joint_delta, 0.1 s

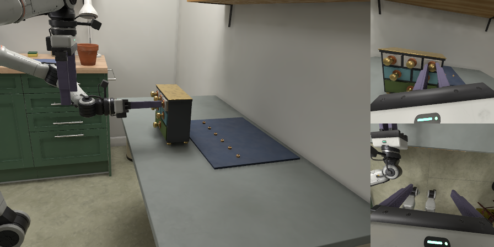R joints 116 27 -92 95 -66 98 -111, 429 -96 261, 0 0 -100, 0 -100 0, 128. L joints 64 23 -88 86 -28 -69 -63, 715 103 163, 100 7 1, 7 -96 28, 24. Torso joints 322. Base. Camera 564 -951 497, 23 90 -36, 97 -22 6

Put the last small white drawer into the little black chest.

L502496502488502508501488
